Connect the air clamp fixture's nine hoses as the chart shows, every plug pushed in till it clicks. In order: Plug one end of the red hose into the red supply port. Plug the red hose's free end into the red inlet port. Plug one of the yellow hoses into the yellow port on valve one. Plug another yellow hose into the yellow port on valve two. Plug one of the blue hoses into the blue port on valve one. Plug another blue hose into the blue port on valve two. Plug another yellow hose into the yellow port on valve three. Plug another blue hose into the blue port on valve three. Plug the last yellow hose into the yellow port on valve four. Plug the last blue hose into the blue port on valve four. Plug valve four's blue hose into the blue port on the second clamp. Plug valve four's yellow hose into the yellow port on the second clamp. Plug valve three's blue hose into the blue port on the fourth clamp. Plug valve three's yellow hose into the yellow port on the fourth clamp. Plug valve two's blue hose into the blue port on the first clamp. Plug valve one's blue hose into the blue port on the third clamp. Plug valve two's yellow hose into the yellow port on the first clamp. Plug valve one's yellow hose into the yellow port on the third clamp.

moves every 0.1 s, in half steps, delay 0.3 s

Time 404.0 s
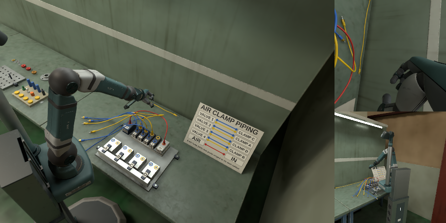C544 R500712482570572503496500600015t517526606i517568608m507543574e422619398

hold
E496500
E478500
E448501
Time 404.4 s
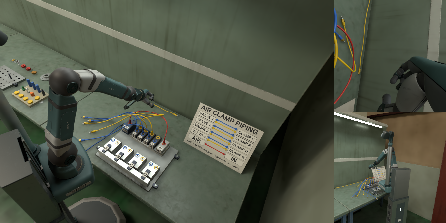C544 R500712482570572503496500600015t517526606i517568608m507543574e422619398

E418501
E401501
E405501
E431501
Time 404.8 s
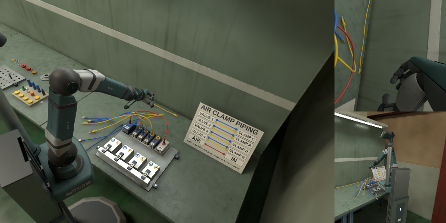C544 R500712482570572503496500600015t517526606i517568608m507543574e422619398

hold
hold
hold
hold
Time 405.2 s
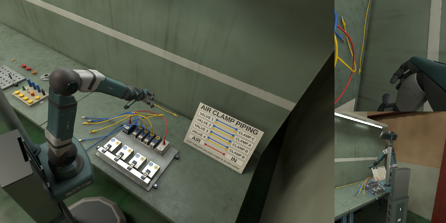C544 R500712482570572503496500600015t517526606i517568608m507543574e422619398

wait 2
R502496501
R504478508
R509456522499498502500
R518442543496496502500
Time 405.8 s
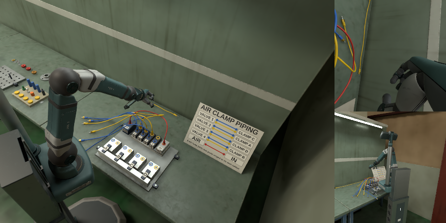C544 R500712482570572503496500600015t517526606i517568608m507543574e422619398

R528442563496496502500
R537460582495494504500
R541480592495494504500
R544492599495494504500
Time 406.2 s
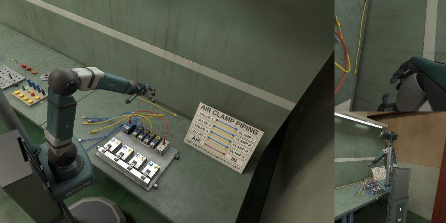C544 R502704487569572503494501600015t517526606i517568608m507543574e421619398

R542498601493494502500
R541508600494494501500
R539520598496494502500
R537538592496496502500
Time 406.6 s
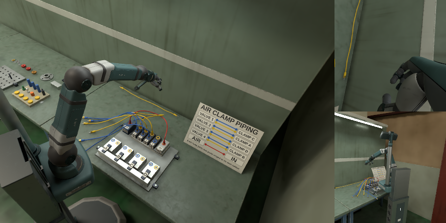C544 R511698507567575502491506599015t517526606i517568608m507543574e430625411

R534558582496496502500t499494500i499506499
R527578565497496500500t498487506i498516509
R520594547t497483513i498515512
R512602531500498500500t498486512
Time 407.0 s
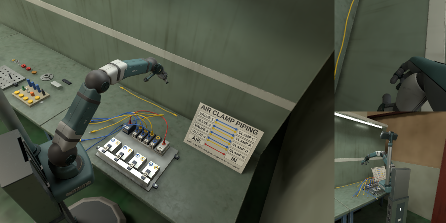C544 R520702527564576501487511599015t517526606i517568608m507543574e442640429

R506606519t498492508i500505505
R505608514t500498502
R504608511t501500501
R503608510500498500500t501500500
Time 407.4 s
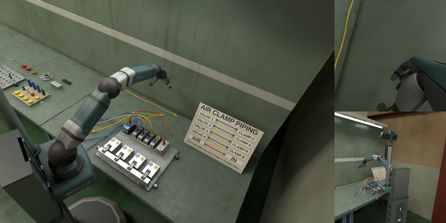C544 R524722538564577500485513598040t514509618i515585619m507543574e448657440

R501608508
R501608506
R501606506
R500600503
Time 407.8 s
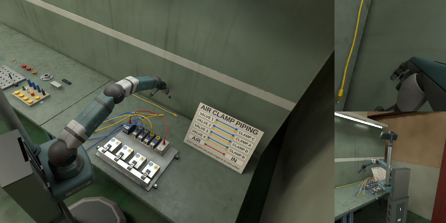C544 R525742541564577500484513598043t515507620i515587621m507543574e452670445

R499590502
R498570499
R498548499
R500524500
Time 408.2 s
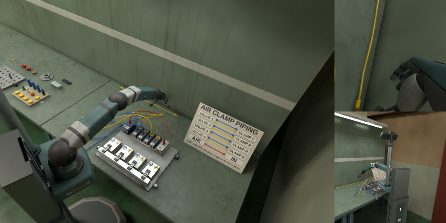C544 R526766542563577500484513598044t515506620i515587621m507543574e454685449

hold
hold
R500500500500500500500
R500500500
